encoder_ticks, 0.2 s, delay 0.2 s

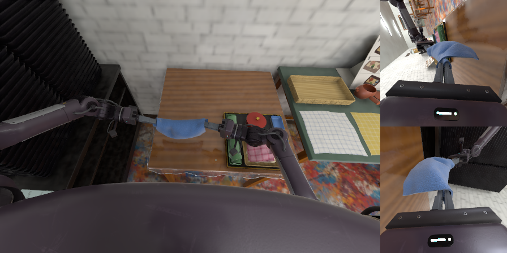R joints 0 22 -8 88 -64 13 83, 460 -44 861, 30 94 -15, -16 20 97, 5. L joints 53 61 -85 81 -34 55 99, 464 185 863, 0 -94 -33, 29 31 -90, 3. Torso joints 739. Base. Head 3 60. Camera 121 4 1433, 50 2 -87, 5 -100 0
2051,2297,1954,3054,1317,2198,2989,5,2651,2748,1084,2970,1662,2675,3180,3,739,0,0,2048,2081,2731

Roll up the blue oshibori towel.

2056,2280,1963,3050,1305,2133,3137,5,2637,2723,1091,2932,1645,2677,3342,4,739,0,0,2048,2081,2731
